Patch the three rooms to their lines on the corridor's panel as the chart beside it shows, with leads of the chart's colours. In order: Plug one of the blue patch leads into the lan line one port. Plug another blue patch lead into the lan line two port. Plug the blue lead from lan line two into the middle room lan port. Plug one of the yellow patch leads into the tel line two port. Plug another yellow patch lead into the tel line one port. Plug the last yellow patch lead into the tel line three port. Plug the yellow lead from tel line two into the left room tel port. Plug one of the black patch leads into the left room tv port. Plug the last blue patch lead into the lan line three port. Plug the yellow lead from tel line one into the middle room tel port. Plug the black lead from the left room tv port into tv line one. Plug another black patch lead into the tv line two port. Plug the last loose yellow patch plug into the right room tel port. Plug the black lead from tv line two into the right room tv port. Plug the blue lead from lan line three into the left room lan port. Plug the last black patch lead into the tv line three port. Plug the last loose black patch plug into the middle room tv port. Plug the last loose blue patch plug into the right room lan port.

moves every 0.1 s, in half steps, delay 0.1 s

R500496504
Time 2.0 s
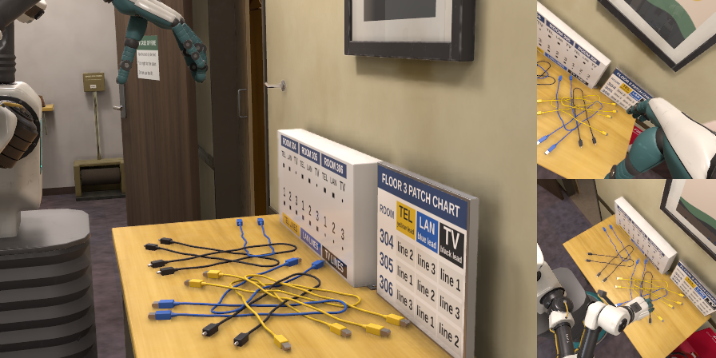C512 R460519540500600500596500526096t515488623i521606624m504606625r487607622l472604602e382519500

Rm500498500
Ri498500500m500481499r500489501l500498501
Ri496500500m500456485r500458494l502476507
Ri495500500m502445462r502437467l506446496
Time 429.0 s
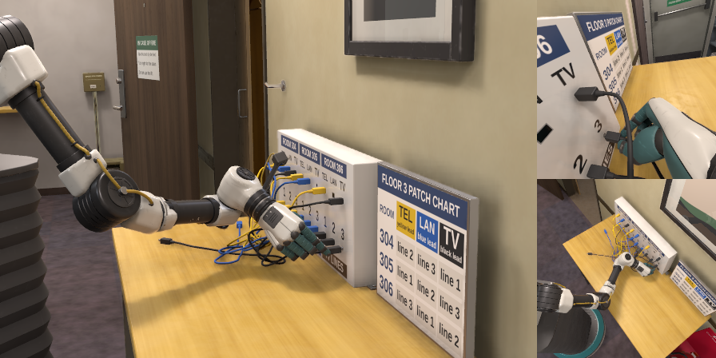C512 R526612611574566513517500401000t513537624i516557627m507543571r490540564l479540557e425577580

R524496516i502488496
R521496515
R520498513501498497500
R520498513t504507498i503485495
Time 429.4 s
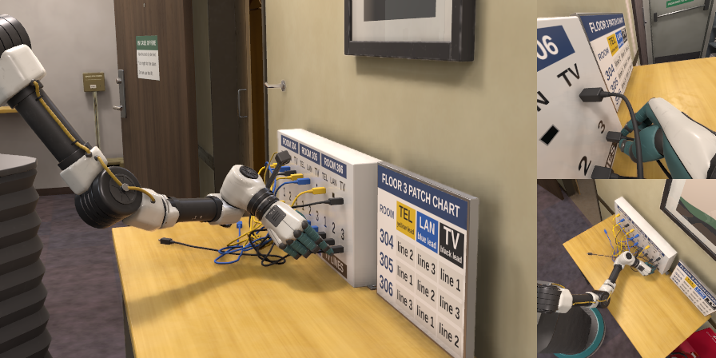C512 R528612612574566512516500401000t512539624i515559627m507543571r490540563l479540557e426577583

Rt504508498i503483495m500500499
Rt505509497i503481494r500500499
hold
Rt508509498i504477493m500500499l500500499
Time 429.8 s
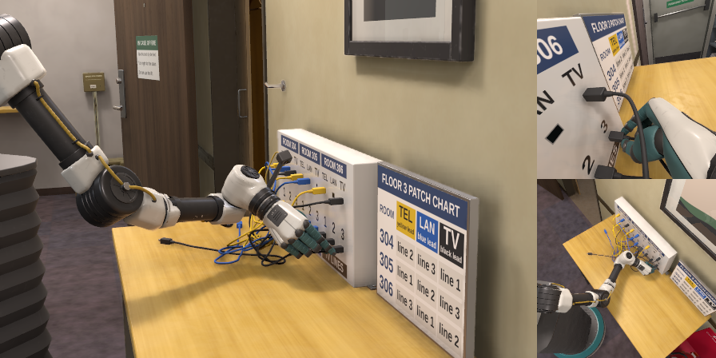C512 R529612612574566512516500401000t508542623i515562628m507543570r490540563l479540557e427576584

Rr500501499
R508498505t508503499i503484495m500500501r499500500l501500500
R502496503500500500500t507492501i501497497m500500503r500500502l500500502
R499496503t506485502i499506498m500500505r500499504
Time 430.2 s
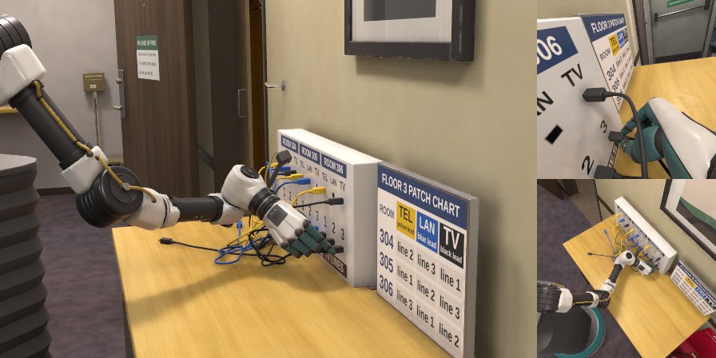C512 R528612612574566513517500401000t509540623i516561627m507543570r490541562l479540556e427577583

R499494503t506486502i499509498m500500502r500499503
R491488501t505488501i499508499m500500502r500500502l500500502
R479482497t501496500i500504500
R461478491i500501500
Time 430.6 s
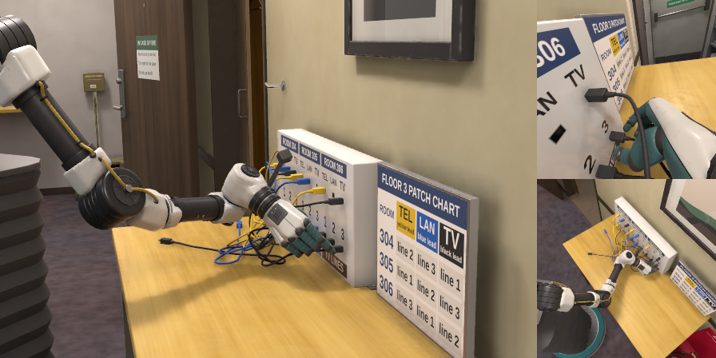C512 R528611613574566512517500401017t516524625i515569625m507543574r490540565l478540559e427577582

R446476484t499501500i500499500
R429476480l501499500
R424476479
R437472485
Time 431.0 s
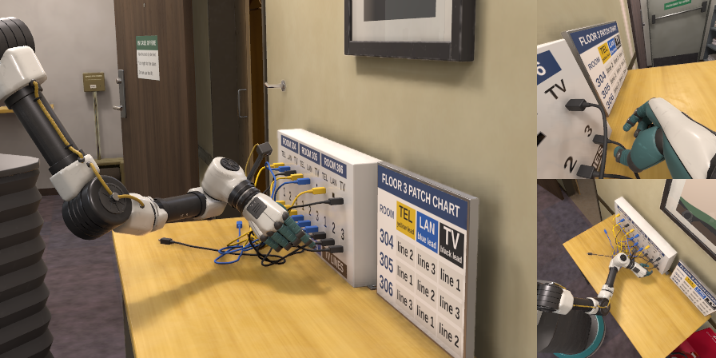C512 R516607609574566512517500401016t515525624i515569625m507543574r490540566l479539560e422579573

R454466493
R453456501500498500500
R444448504500494500500
R435448509499482503500
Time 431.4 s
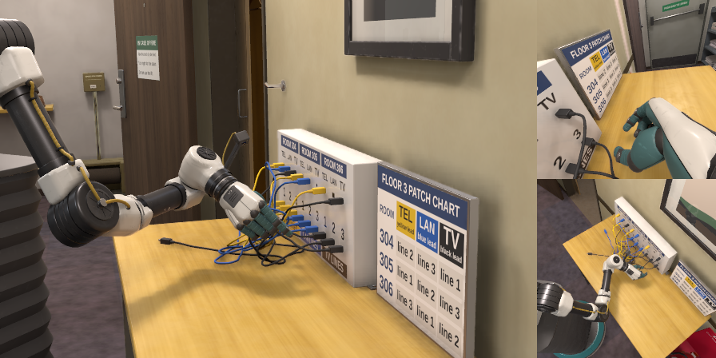C512 R506599608574566513518500402016t515525624i515569625m507543574r490540566l479539559e418580565

R432450516498468504500
R435458521498462504500
R445468525499462503500
R450476529499462503500
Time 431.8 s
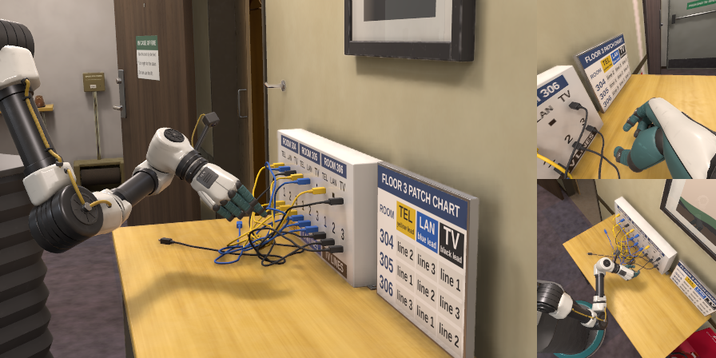C512 R492590611568568528538500408016t515525624i515568625m507543574r490540566l479539559e413580556

R453480531498462504500
R457484533498462504500
R460488534498462504500
R460492534498462504500
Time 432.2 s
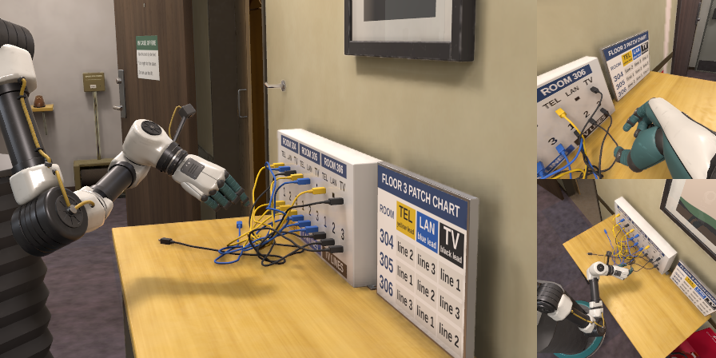C512 R483587618556570544562500421016t515525624i515568625m507543574r490540566l479539559e408579549

R463492535497460502500
R465494538497460502500
R465496538497462502500
R466498540497462502500
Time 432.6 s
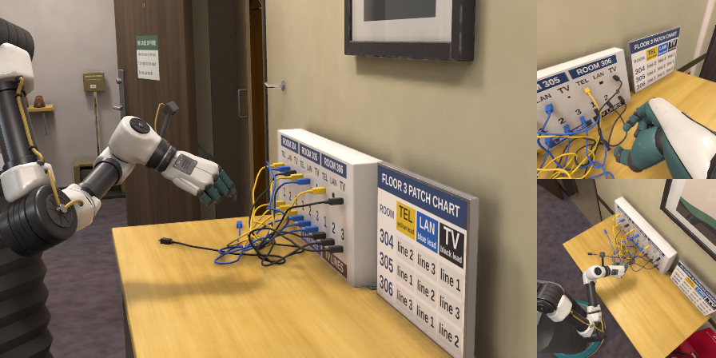C512 R475586625541572556581500441016t515525624i515568625m507543574r490540566l479539559e406577544

R468500539497462502500
R469502541497460502500
R469502541497462502500
R470502542497462502500
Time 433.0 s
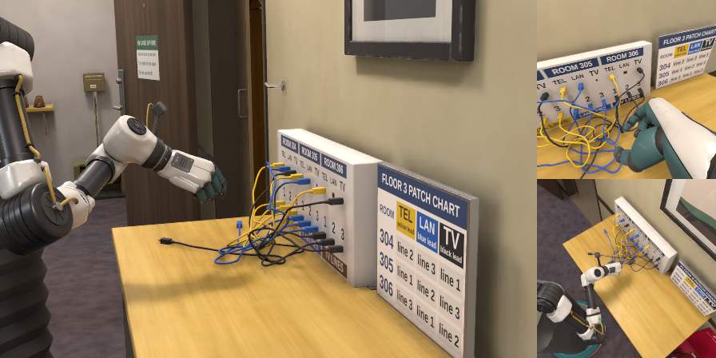C512 R468587633524574563594500465016t515525624i515568625m507543574r490540566l479539559e405576540

R471504544496462500500
R471506544496460500500
R471506544496462500500
R472508543496462500500
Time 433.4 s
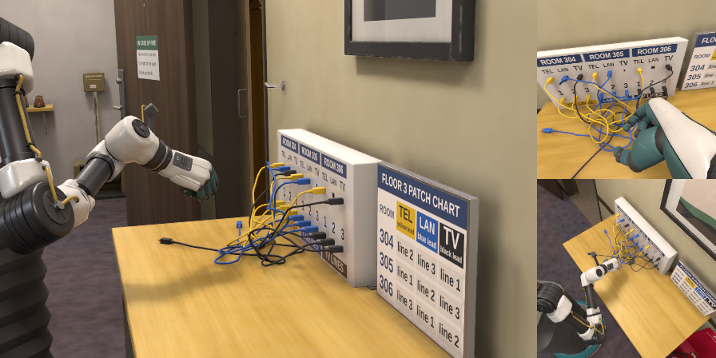C512 R461588641506576565600500492016t515525624i515568625m507543574r490540566l479539559e405575540

R473510545496462500500
R473510545497462499500
R473512545497462499500
R475512546496462500500
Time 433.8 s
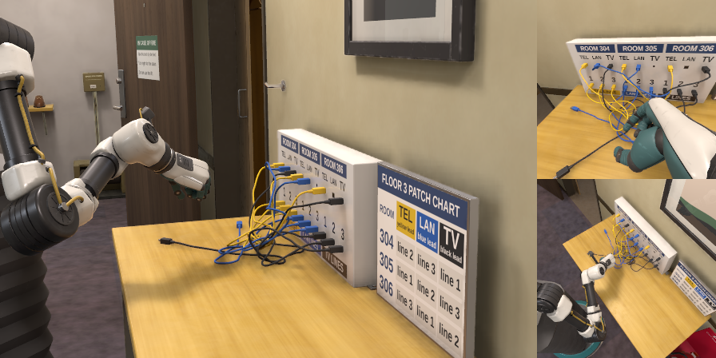C512 R455590649489578562598500518016t515525624i515568625m507543574r490540566l479539559e406577543

R475514546494460499500
R476516545494460499500
R476516545496462498500
R476518545496462498500
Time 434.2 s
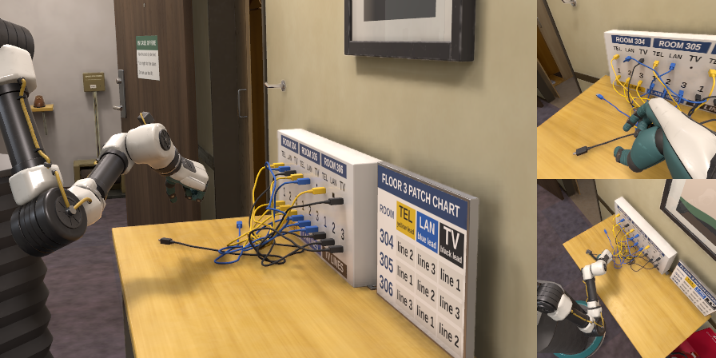C512 R450594658473580554589500545016t515525624i515568625m507543574r490540566l479539559e408579550

R476518545496462498500
R476522545496462498500
R476524545496462498500
R477526547498462497500
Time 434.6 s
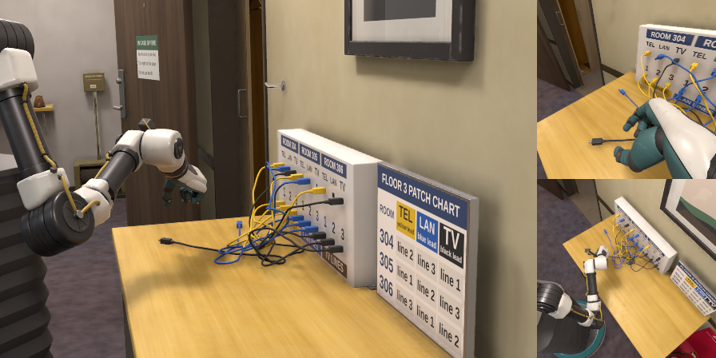C512 R445599667461581543574500567016t515525624i515568625m507543574r490540566l479539559e408583560

R477528547498462497500
R478532544498462497500
R479534541498464497500
R481540538498472497500
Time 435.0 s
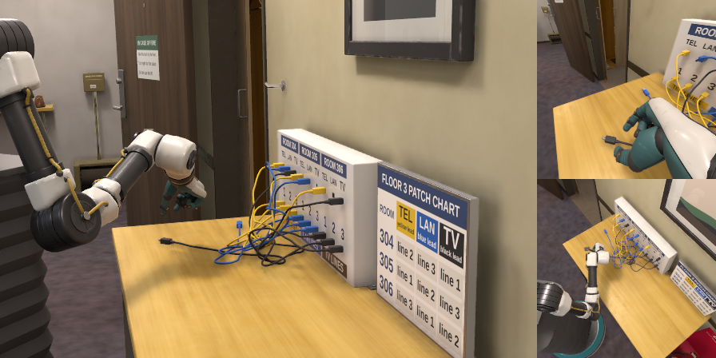C512 R440605675453583530553500584016t515525624i515568625m507543574r490540566l479539559e408585573

R482544532498482497500
R487542520499492498500
R492536510
R496520505
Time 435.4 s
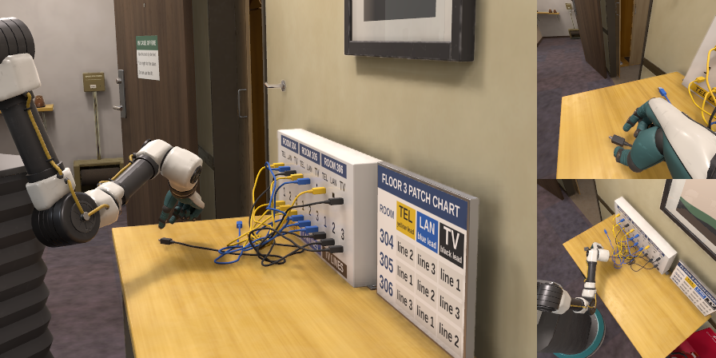C512 R437614681451584523543500590016t515525624i515568625m507543574r490540566l479539559e405587582

R498506501
hold
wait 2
R496508509500502500500
R494520518500506500500
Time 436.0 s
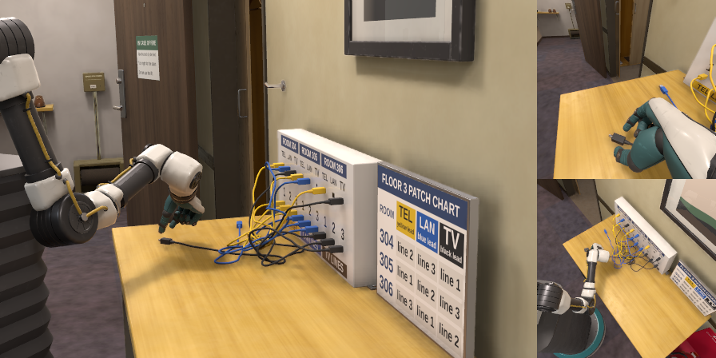C512 R437616681451584524544500590016t515525624i515568625m507543574r490540566l479539559e404587583

R494526520500506500500
R493526516500506500500
R496526509
R497526502
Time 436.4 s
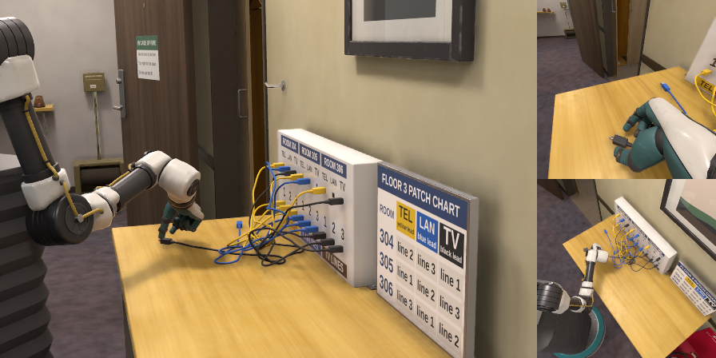C512 R436621684451584526547500588016t515525624i515568625m507543574r490540566l479539559e400588587

R498518501
R497510499
R497504499
Rt499501500
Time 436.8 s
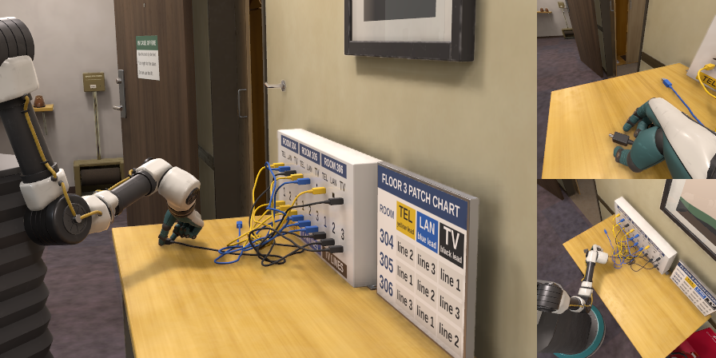C512 R436625685451583526547500588016t516525624i515568625m507543574r490540566l479539559e400588587

hold
Rt498501500
hold
Rt499512500i501489500
hold
Rt499505499i500496500
Rt499513496i501489497m500500498r500500499l500501499
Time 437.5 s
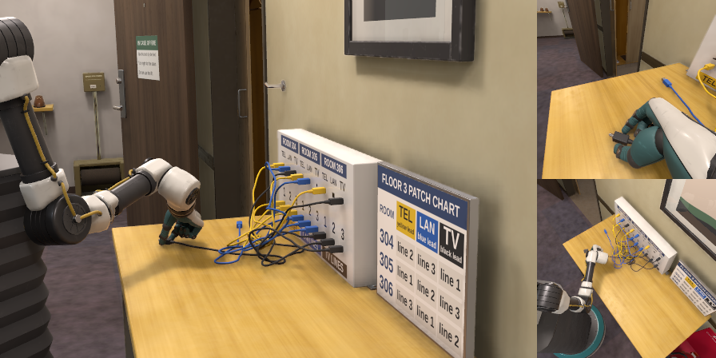C512 R436625685451584526547500588006t517531625i516561626m507543574r490540566l479539559e400588587

Rt500523491i503480491m500500497r500500497l500500497
Rt502528488i505474487m500500497
R497498499i505474488m500500497r500500497l501500497
R497488499m500500497r500500497
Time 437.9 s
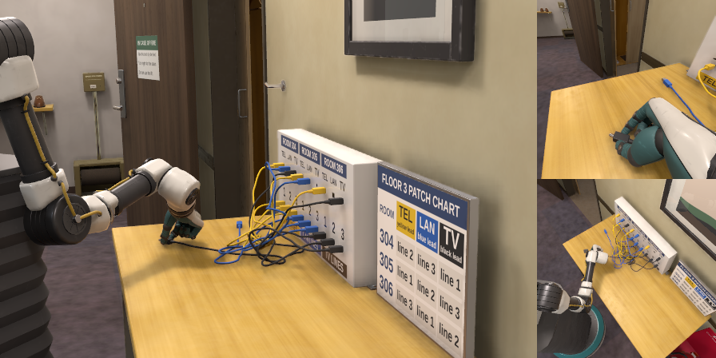C512 R436626685452584526547500588001t517535624i516559625m507543572r490540563l479539557e400588587

R499476498t501523491i504478490m500500497l501501498
R502462499t500514495i503485494m500500497r500500497l500500498
R503458498t499510497i501488496m500500497l500500498
R508458497t500511497m500500497r500501497l500500498
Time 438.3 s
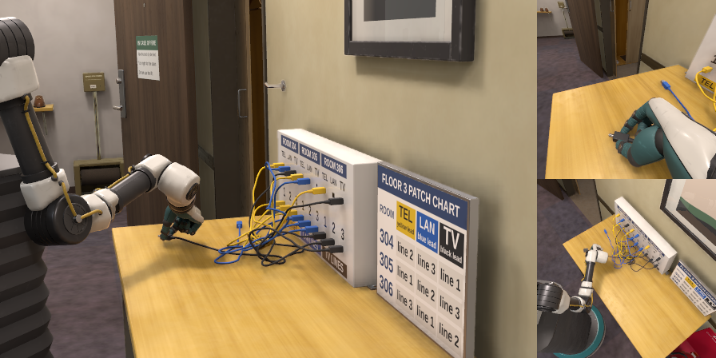C512 R436622684452584526547500588001t516535624i518559625m507544568r491540560l479540554e400588587

R508470497t501511497m500500497l500501498
R503484498m500500497
Rt502512496i502489496m500501498r499501499l500501499
hold
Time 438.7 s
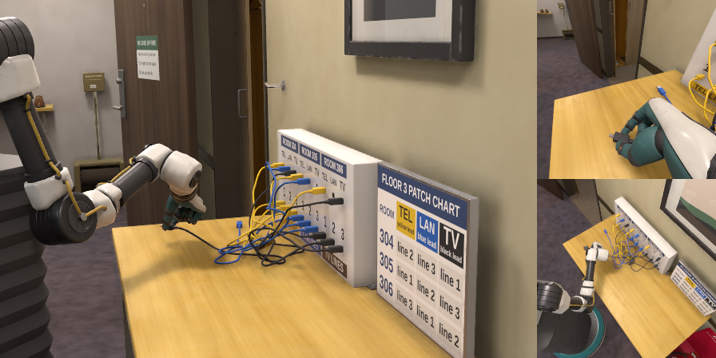C512 R438616684452584526547500588002t516534624i516559625m507544564r491541557l479540552e403587586

hold
Rm500501499r500501499l500501499
hold
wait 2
R509494495500504500500
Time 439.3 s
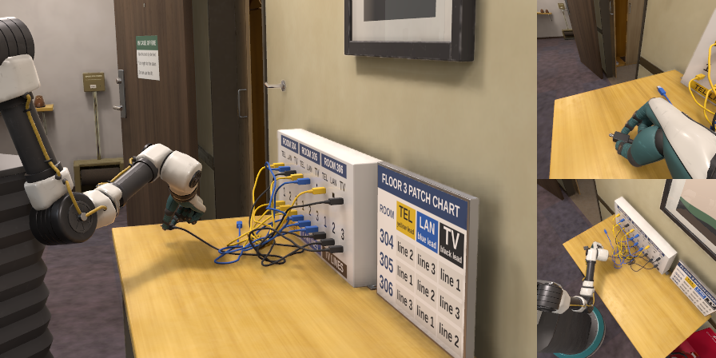C512 R438616684452584526547500588003t517534624i516559625m507546563r490542556l478542551e403587586

R519488488502510499500
R526482481501518497500
R529480478499526498500
R532478476500532500500
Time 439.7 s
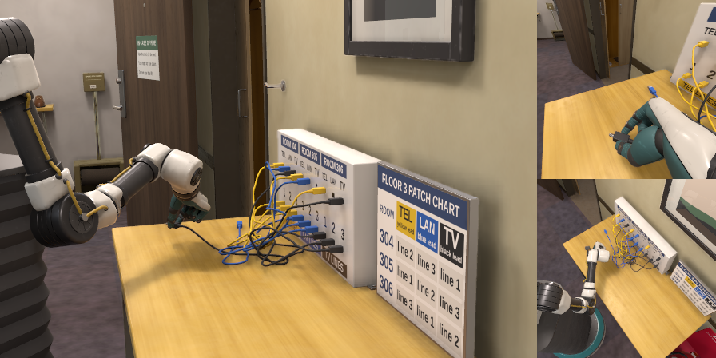C512 R442614681455584530555499583003t517534624i516559625m507546562r490542556l478542551e404587583

R533478473500536500500
R533476473500538500500
R535476473500538500500
R535476473500538500500
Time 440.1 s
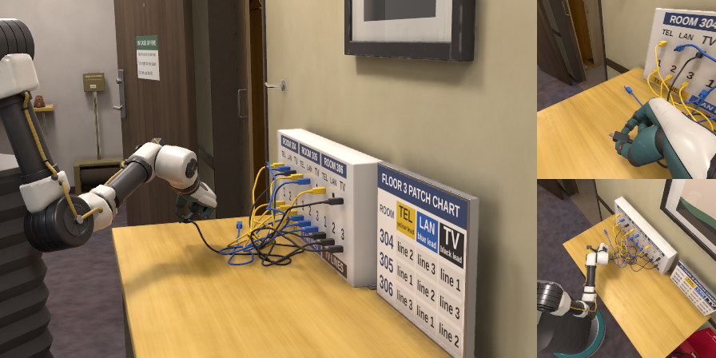C512 R450610676464584541574500567003t517534624i516559625m507546562r490542556l478542551e403587576

R535476473500538500500
R535476476500538500500t501513496i502487495r500501500
R535478476500538500500t501512497i502488496
R533478477499538498500t501513496i502487496
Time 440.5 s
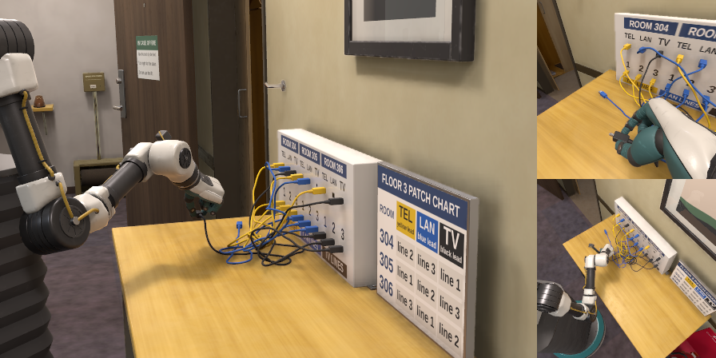C512 R458605671476584549590500544003t517534624i516559625m507546562r490543556l478542551e403587573

R533478477499538498500t501512496i502489496
R533478477500538500500t500513495i502487495
R535478476500538500500t500512496i502488496
R536478478499538498500
